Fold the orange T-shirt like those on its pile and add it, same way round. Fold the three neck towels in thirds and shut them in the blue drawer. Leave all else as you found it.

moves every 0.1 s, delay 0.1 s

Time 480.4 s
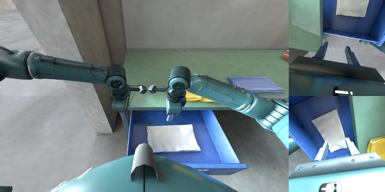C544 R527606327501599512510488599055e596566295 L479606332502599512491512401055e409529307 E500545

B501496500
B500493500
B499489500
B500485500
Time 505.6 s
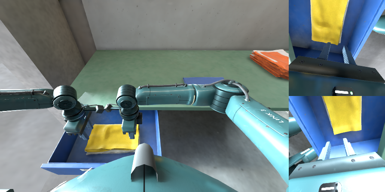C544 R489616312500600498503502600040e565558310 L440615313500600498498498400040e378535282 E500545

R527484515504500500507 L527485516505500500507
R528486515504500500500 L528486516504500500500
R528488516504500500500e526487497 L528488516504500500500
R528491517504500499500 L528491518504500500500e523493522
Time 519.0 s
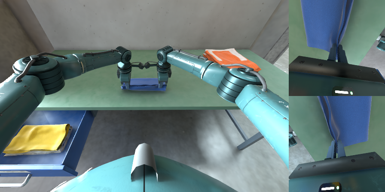C544 R523609381500599515501485599007e566551311 L476609382500599515499515401007e433542314 E500545

R499470501501500500500 L499470500
R497470500 L497471499501499500500e493483499
R495471498501500500500 L495471498e493480498
R494471497 L494471498501500500500
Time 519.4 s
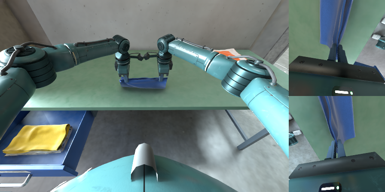C544 R522595381501598517501483598007e567544312 L475595382500599517500517401007e429534313 E500545

R493472496 L493472496
R490473495 L491473494
R487476489 L488476490499500500500
R485480484498500500500 L486480485498500500500
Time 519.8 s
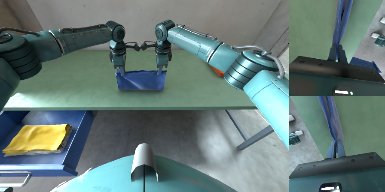C544 R518584378501598518501482598007e567538312 L471583379500599517500517401007e423528312 E500545

R484484481e499490500 L484484481498500500500
R483488479498500500500e498491501 L483488478498500501500
R483493478497500500500e498495500 L483492477498500501500
R481497476 L482496476497500500500
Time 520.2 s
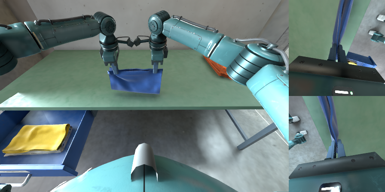C544 R512578371501599515501485599007e566536312 L465578371499599515500515401007e415525309 E500545

R481500476498500500500 L482499476
R482499477 L483499477
R484500479 L484500478499500500500e478495486
R486500482499500500500 L486500481e482496488
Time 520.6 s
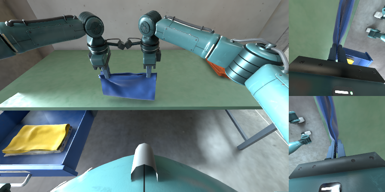C544 R504578361501599513501487599007e565535312 L457577361500599513500513401007e404524303 E500545

R489500485 L489500485499500500500
R490500487 L491500487
R493500490 L493500490
R495500493 L495500494
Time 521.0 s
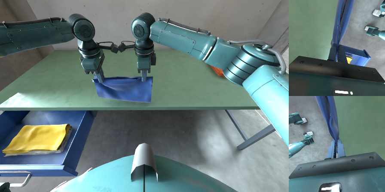C544 R499578354501599512501488599007e564536312 L452577355500599512500512401007e397523298 E500545

L498500497499500500500
L499500499
hold
hold
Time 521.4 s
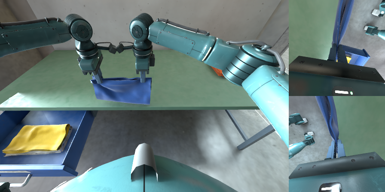C544 R498578353501599512501488599007e564536312 L451577353500599511500511401007e395523297 E500545

hold
hold
B500501500
B500504500
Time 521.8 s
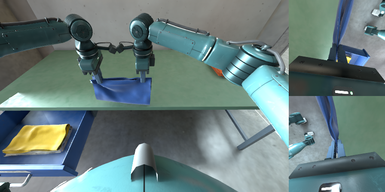C544 R498578353500599512501488599007e564536312 L451577353500599511500511401007e395523297 E500545

B500507500
B500511500
B500514500
B500517500
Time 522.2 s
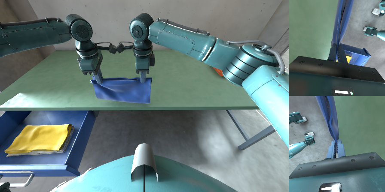C544 R498578353500599512501488599007e564536312 L451577353500599511500511401007e396523297 E500545

B500520501
B500523501
B500525500
B500527500
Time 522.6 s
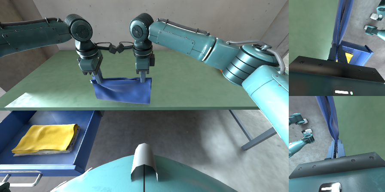C544 R498578353501599512501488599007e564536312 L451577353500599511500511401007e395523297 E500545

B500530501
B500532501
B500534500
B499536500
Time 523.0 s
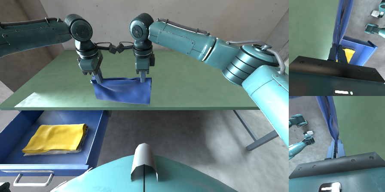C544 R498578353500599512501488599007e564536312 L451577353500599511500511401007e395523297 E500545

B499536501
B500537501
B500538501
B500539500
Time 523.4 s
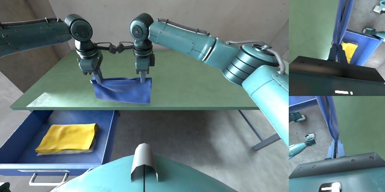C544 R498578353501599512501488599007e566536312 L451577353500599511500511401007e397523297 E500545

B500540500
B500539501
B500538501
B500538501
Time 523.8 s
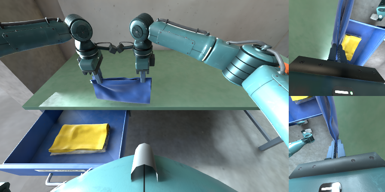C544 R498578353500599512501488599007e564536312 L451577353500599511500511401007e395523297 E500545

B500537500
B500536500
B499535501
B499533501
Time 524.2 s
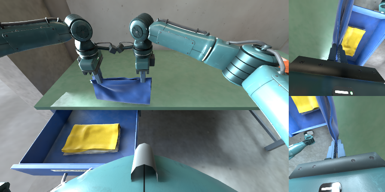C544 R498578353501599512501488599007e566536312 L451577353500599511500511401007e397523297 E500545

B500531501
B500528500
B500526500
B500524500
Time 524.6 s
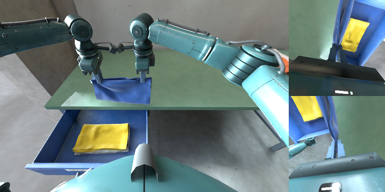C544 R498578353501599512501488599007e564536312 L451577353500599511500511401007e395523297 E500545

B500521501
R500500500 B500518501
B500516500
B500512500
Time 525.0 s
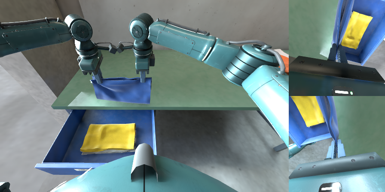C544 R498578353501599512501488599007e565536312 L451577353500599511500511401007e396523297 E500545

B500509500
B500506500
hold
hold
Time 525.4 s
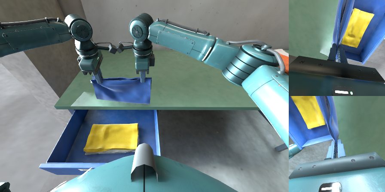C544 R498578353501599512501488599007e564536312 L451577353500599511500511401007e395523297 E500545

hold
R498500498 L498500498
R496500495 L496501496
R493500492 L493502493
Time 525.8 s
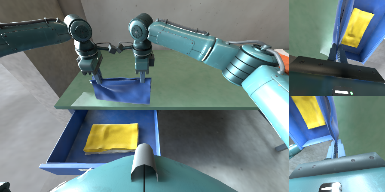C544 R497578353500599512501488599007e563536312 L451578353500599511500511401007e395523297 E500545

R492501491 L492503491500501500500
R489502489 L489506490501501500500
R487503488 L487509489
R484506488 L484512489
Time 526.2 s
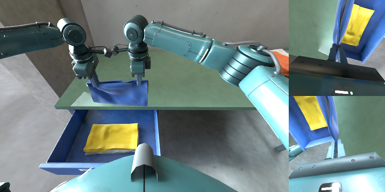C544 R493579348500599512501488599007e562536313 L447580349500599512499512401007e390524294 E500545

R483509489 L482515489500501500500
R483513491500501500500 L482518490
R484517492 L483520491
R486520493 L485522493
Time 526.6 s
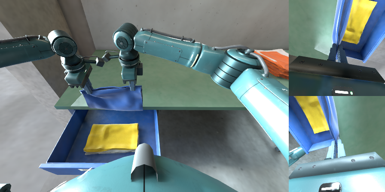C544 R486583344501599512502488599007e557538313 L439587345500599512498512401007e384528288 E500545

R488521495 L488522495
R490522497 L491524496
R494523498501500500500 L493526498e497506497
R497523499 L496527499501500500500
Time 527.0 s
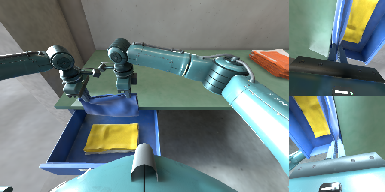C544 R481593342501599512502488599007e553543313 L434597343500599512498512401007e380532284 E500545

R498521499501500501500 L498525499
R499518500 L499521499501500500500
R500514500501500500500 L499516500
R500512500e499501500 L500515500501500500500
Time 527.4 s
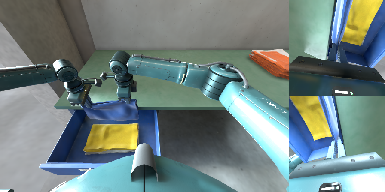C544 R480601342500599513502487599007e552548312 L433607342500599513498513401007e380536284 E500545

R500513500501499500500e500502500 L500516500
R500514500 L500518499501500500500
R500515499501500500500 L500518499502500500500
R500516498502500500500 L500517498502500500500
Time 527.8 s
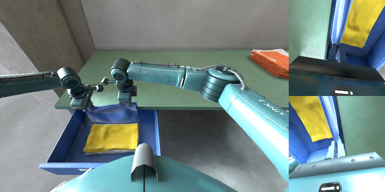C544 R480607342500599514502486599007e552550312 L433614342500599514498514401007e380538285 E500545

R500517496503500500500 L500517497502500500500
R501515493503500500500 L500515494503500500500
R501514490502500500500 L500512491503500500500
R500513489502500500500 L500510489502500500500
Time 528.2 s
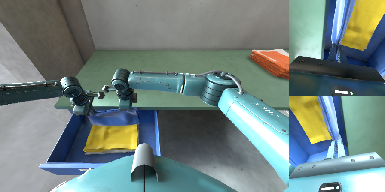C544 R480614339500598518502482598007e553554311 L433621340501598518498518402007e380541284 E500545

R500513489502500500500 L499510489502500500500
R500513488502500499500 L500511489502500500500e496500495
R500513488502501499500 L500511489502501500500
R500513488502501500500 L500510489
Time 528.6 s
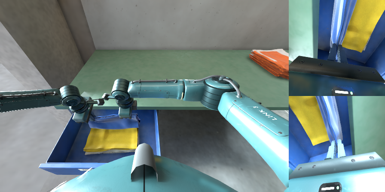C544 R480620333501598521502479598007e554557310 L433626335501598521498521402007e378542281 E500545

R500512487 L500510488501500500500
R500512487501500500500 L500510488502500500500
R500512487 L500510488
R499512487501501500500 L499509488501501500500
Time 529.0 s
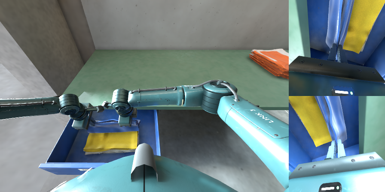C544 R480626328500597523503477597007e554561310 L433631330501597523497523403007e376544279 E500545

R499512487502501500500 L500509488
R500512487 L500509488501501500500
R500512487 L500509488
R500513486500501500500e498504498 L500509488
